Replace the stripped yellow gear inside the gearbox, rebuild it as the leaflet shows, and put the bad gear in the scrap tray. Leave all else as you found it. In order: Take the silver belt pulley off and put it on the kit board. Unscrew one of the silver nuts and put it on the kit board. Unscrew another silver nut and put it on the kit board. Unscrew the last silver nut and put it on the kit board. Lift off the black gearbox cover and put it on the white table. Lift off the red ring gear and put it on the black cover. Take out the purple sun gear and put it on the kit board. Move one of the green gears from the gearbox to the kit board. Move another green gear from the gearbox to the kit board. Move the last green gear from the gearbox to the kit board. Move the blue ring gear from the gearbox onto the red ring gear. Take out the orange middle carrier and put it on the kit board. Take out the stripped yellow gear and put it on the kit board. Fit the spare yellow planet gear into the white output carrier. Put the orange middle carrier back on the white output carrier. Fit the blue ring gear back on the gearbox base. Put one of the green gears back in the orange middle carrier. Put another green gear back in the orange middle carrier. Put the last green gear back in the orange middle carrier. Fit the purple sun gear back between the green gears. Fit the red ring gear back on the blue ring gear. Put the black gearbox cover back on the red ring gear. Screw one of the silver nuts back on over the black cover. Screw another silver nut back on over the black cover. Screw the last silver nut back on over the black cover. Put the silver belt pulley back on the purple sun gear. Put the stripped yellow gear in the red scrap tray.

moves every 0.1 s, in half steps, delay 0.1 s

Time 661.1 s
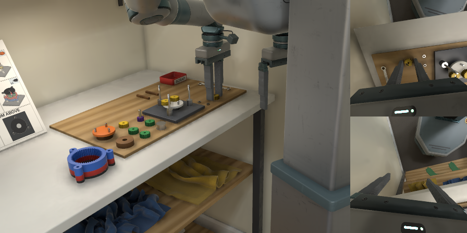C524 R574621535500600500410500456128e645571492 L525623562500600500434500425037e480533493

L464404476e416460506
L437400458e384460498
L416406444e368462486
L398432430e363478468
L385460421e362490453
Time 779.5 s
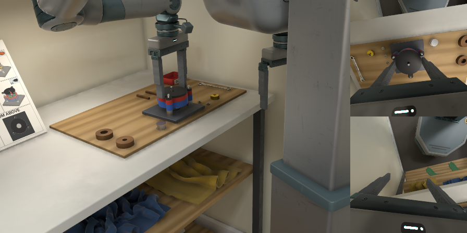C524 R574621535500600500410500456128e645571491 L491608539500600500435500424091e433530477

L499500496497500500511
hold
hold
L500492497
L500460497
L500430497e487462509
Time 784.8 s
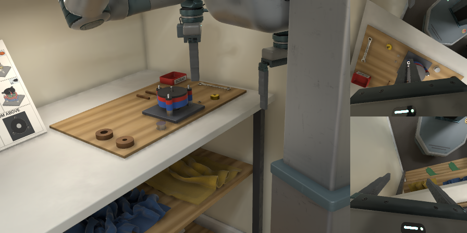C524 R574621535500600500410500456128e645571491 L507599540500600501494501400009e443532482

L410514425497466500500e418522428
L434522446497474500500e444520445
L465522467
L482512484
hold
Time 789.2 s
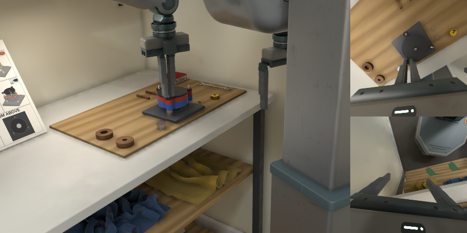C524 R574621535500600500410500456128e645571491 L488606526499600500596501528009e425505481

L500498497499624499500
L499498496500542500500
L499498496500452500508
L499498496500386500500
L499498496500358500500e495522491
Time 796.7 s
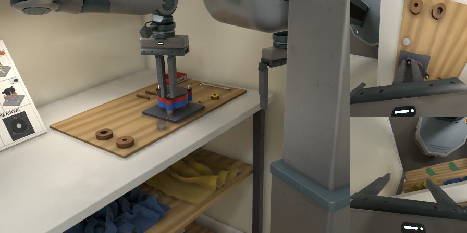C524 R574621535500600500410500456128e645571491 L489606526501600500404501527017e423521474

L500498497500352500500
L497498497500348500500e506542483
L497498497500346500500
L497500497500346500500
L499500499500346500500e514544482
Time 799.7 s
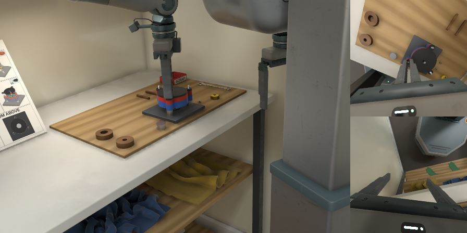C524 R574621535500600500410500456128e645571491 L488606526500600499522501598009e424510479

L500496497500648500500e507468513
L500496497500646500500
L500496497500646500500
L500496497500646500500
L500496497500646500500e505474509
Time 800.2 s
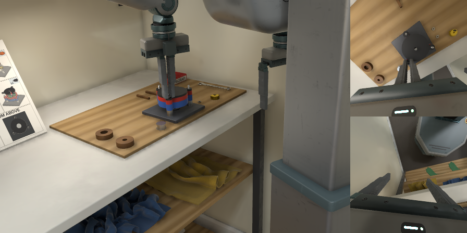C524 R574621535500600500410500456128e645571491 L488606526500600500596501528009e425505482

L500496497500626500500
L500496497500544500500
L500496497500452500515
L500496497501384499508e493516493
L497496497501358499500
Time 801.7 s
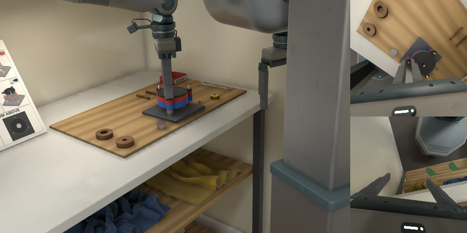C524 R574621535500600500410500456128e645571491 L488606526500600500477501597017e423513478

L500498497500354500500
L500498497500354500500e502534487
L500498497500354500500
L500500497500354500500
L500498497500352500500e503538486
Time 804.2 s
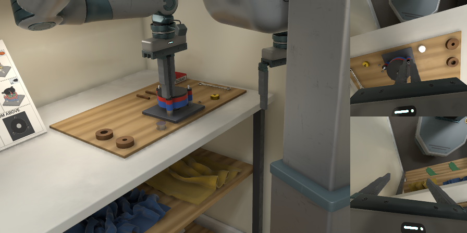C524 R574621535500600500410500456128e645571491 L488606526500600501419500441009e423527472

L500498497500646500500e499456520
L500498497500646500500
L500498497500648500500
L500498497500648500500
L500498497500646500500e502462517
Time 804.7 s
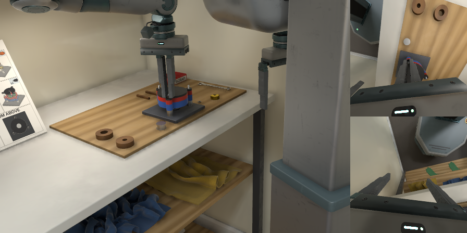C524 R574621535500600500410500456128e645570491 L488606526501600500410501543009e423519475

L500498497500646500500
L500498497500646500500
L500498497500646500500
L500498497500646500500e508472515
L500498497500646500500
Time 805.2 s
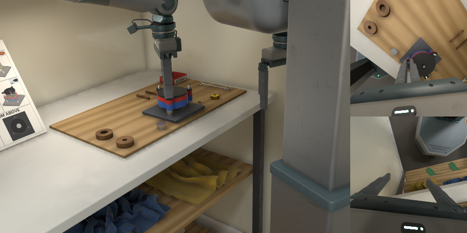C524 R574621535500600500410500456128e645571491 L488606526500600499494501600009e423512478

L500498497501648499500
L500498497501646499500e505470512
L500498497501646499500
L500500497500646500500
L500500497500648500500
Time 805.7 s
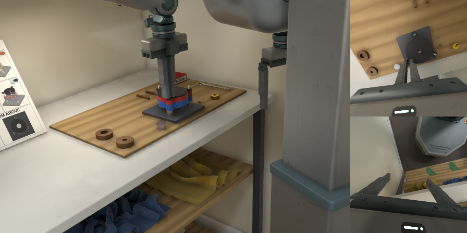C524 R574621535500600500410500456128e645571491 L488606526500600500585500553009e424505481

L500500497500648500500e507474510
L500500497500640500500
L500498497500570500500
L500498497500476500508
L499498496500398500500
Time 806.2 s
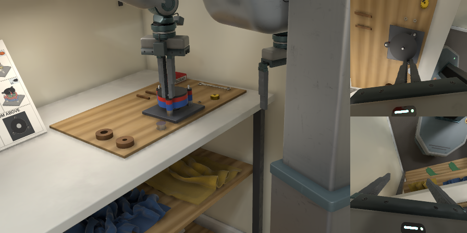C524 R574621535500600500410500456128e645571491 L488606526499600500591501459009e426500483

L497498497500364500500e495524491
L497498497500354500500
L499498499500354500500
L499500499500352500500
L499500499500354500500e498528491
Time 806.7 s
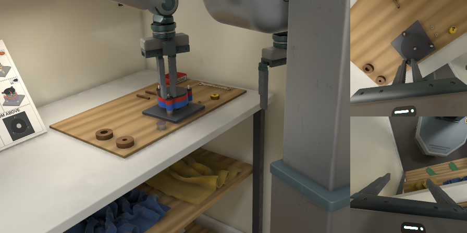C524 R574621535500600500410500456128e645571491 L488606526500600499590501543017e425505481

L499498499501354501500
L500498497501354501500
L500498497501354501500
L500498497500354500500e496530487
L500500497500354500500
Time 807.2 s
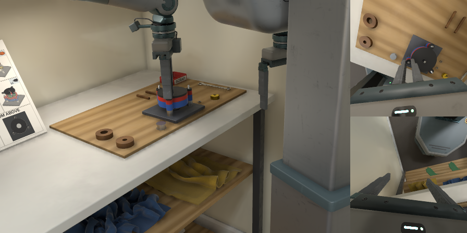C524 R574621535500600500410500456128e645571491 L488606526500600499505501600017e423511479

L499498499500352500500
L499500496500352500500e499534487
L499498499500354500500
L500498497500354500500
L500498497500354500500
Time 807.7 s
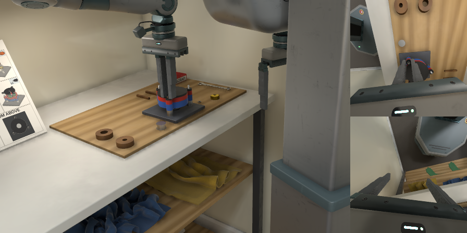C524 R574621535500600500410500456128e645571491 L488606526500600499415501552017e423518476

L500500497500354500500e503536486
L499498499500354500500
L499498499501354501500
L497498497500352500500
L500500497500350500500e509544483
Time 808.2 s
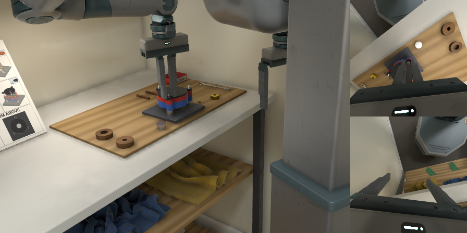C524 R574621535500600500410500456128e645571491 L488606526501600500413500451017e423526472

L500500497500346500500
L500500497501350501500
L499498499501386501500
L499498499501436501500
L499498499500476500500
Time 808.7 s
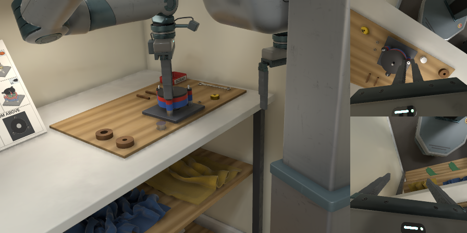C524 R574621535500600500410500456128e645571491 L488606526500600500500500400017e425536469

hold
hold
L500498497501546499483e493480507
L500498497501592499500
L499498499500628500500
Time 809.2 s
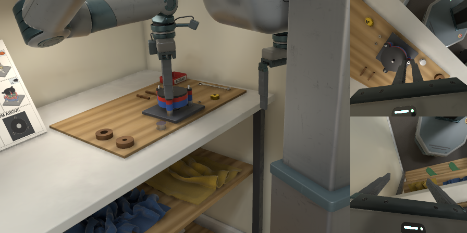C524 R574621535500600500410500456128e645571491 L489607526500600500507500400013e426536468

L497498497500636500500e491454519
L499498499500638500500
L499498499500640500500
L499498499500640500500
L499498499501640499500e495460518
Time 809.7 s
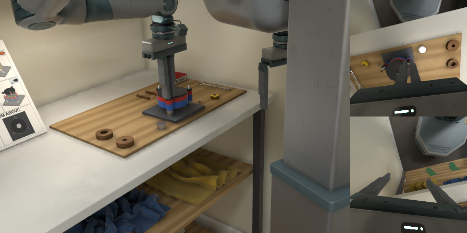C524 R574621535500600500410500456128e645570491 L488607526501600500422500438009e423527472

L499498499501640499500
L499498499501640499500
L500498497501640501500
L500498497501640501500e501462516
L500498497501640501500
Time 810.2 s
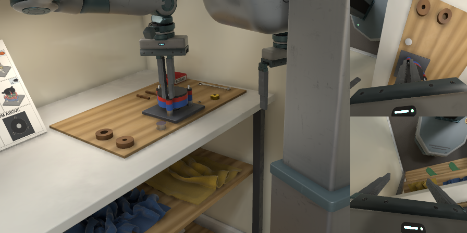C524 R574621535500600500410500456128e645571491 L488607526501600499406501534009e423520475

L500498497500640500500
L500498497500640500500
L500498497500640500500e505468514
L500498497500640500500
L500498497499638499500
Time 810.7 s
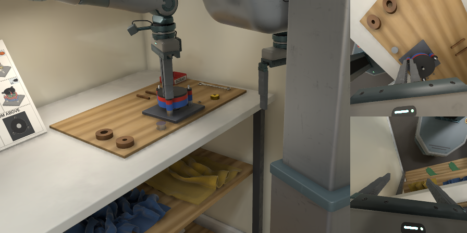C524 R574621535500600500410500456128e645571491 L488607526500600500480500598009e423513478

L500498497499638499500
L500498497500632500500e505472512
L500498497500596500500
hold
hold
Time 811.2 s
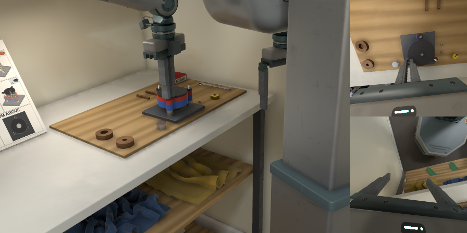C524 R574621535500600500410500456128e645571491 L488607526500600500568500573009e424507481

hold
hold
L500498497500522500500
L500498497500544500500
L500498497500564500500
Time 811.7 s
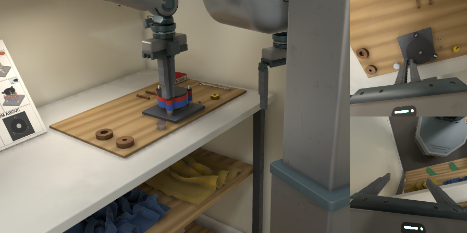C524 R574621535500600500410500456128e645571491 L488607526499600500577501563009e425506481

L499498496500568500500
L499498496500570500500
L499498496500568500500
L499498496500570500500
L499498496500566500500e507488507
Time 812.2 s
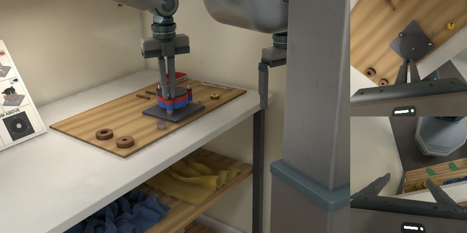C524 R574621535500600500410500456128e645571491 L488607526499600500598501519009e425504482

L500498497500488500500
L499498499
hold
hold
hold
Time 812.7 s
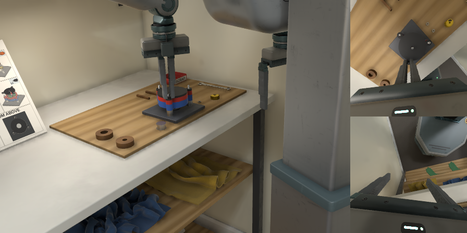C524 R574621535500600500410500456128e645571491 L488607526500600500598500519009e425504482

L499498499500520500500
L499498499500540500500
L499498499500556500500
L500498497500492500500
hold
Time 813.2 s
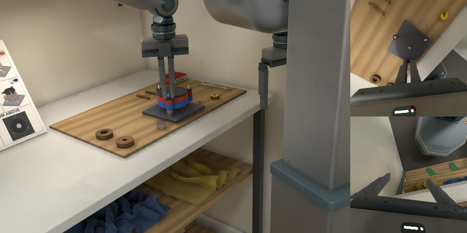C524 R574621535500600500410500456128e645571491 L488607526500600500600500499010e425503482

hold
hold
hold
L500498497500500500514
L500498497500500500509
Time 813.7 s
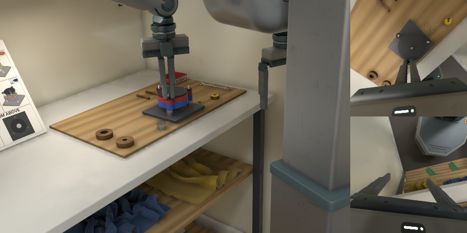C524 R574621535500600500410500456128e645571491 L488607526500600500599500515009e425504482

hold
hold
L497492497
L497468497
L501448501500492500500
L512450513500466500500e505474509
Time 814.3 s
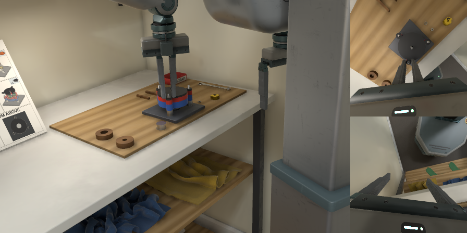C524 R574621535500600500410500456128e645571491 L488606526500600500599500515018e424504481

L523470528500434500500e526494520
L536490540500402500500e540510526
L540498550500382500500e548520529
L546500553500370500500
L546498556501366501500
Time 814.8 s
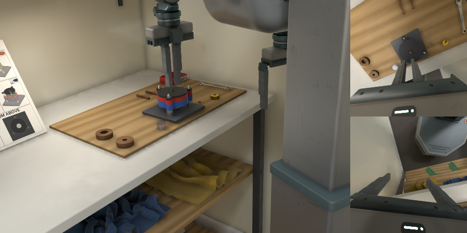C524 R574621535500600500410500456128e645571491 L493599532500600499581500559018e429502485

L546498553501366501500
L547500554501366501500e564524528
L546502553500368500500e565522527
L546502556503366500500e568520527
L547504554501368501500e571522524
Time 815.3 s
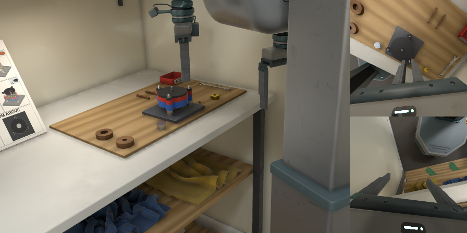C524 R574621535500600500410500456128e645571491 L503600544500600499496501600018e442507491

L544514552501374501500e573530520
L532552538501406499500e566548513
L519594521503442500500e557566500
L508608509503472500500e548570494
L503592503503486500500
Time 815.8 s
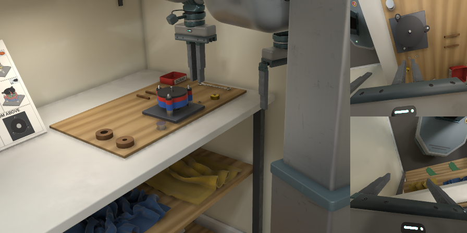C524 R574621535500600500410500456128e645571491 L511607554500600499426501567018e456515495

L500556500
hold
hold
L497500497500500500500
hold
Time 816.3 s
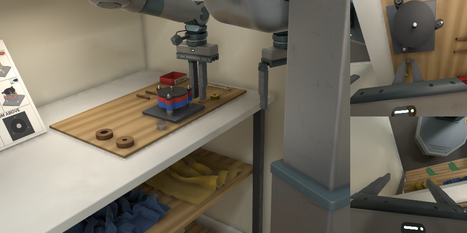C524 R574621535500600500410500456128e645571491 L512620554500600500422500562018e460522493

L499498499
hold
hold
hold
L500512497500494500500
L502526496500488500500
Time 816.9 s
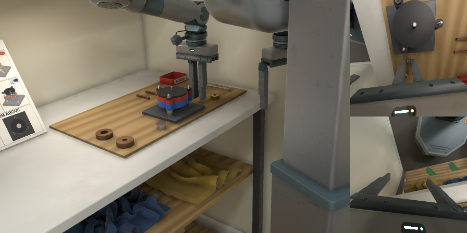C524 R574621535500600500410500456128e645571491 L512620555500600499422501562018e461522493

L502526496
hold
hold
hold
L500498497500500500488
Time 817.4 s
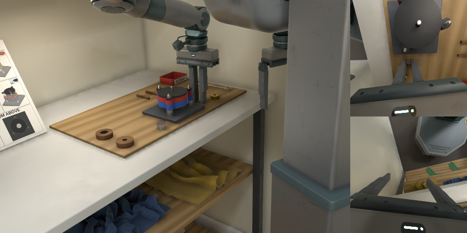C524 R574621535500600500410500456128e645571491 L512624555500600499418501558018e462525493

hold
hold
hold
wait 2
L500468497503500500504
L499438496503494500500
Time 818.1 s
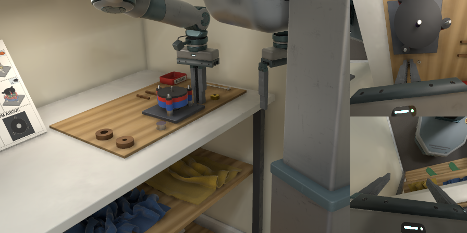C524 R574621535500600500410500456128e645571491 L512624554500600499418501558009e462525493

L495422494503468500500e467456508
L489428488500436500500e469464504
L487436482499404499500e466468501
L485436478499386499500
L484436477499378499500
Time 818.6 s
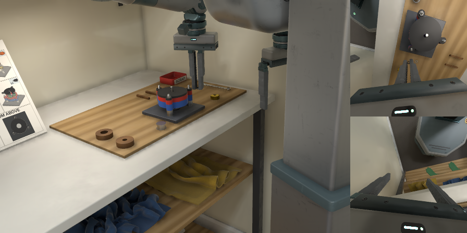C524 R574621535500600500410500456128e645571491 L511610553500600501403500523009e455518494

L486438475500374500500
L486458475500374500500
L484476477500374500500e476504489
L484492477499374499500e481512488
L484498477500374500500e482516486
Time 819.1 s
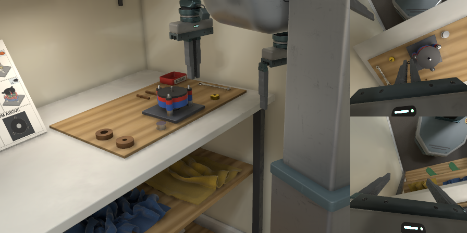C524 R574621535500600500410500456128e645571491 L508600548500600501422500437009e447515491

L483500475500374500500e481520485
L484500477500376500500
L485506478500386500500
L488514481500404500500
L492514485500438500500
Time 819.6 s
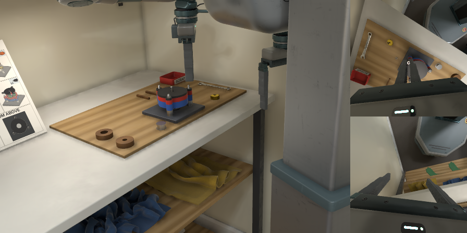C524 R574621535500600500410500456128e645571491 L505601544499600500499500400009e443519488

L495508494500468500500
hold
hold
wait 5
L499498496500504500500
L499500496500512500500
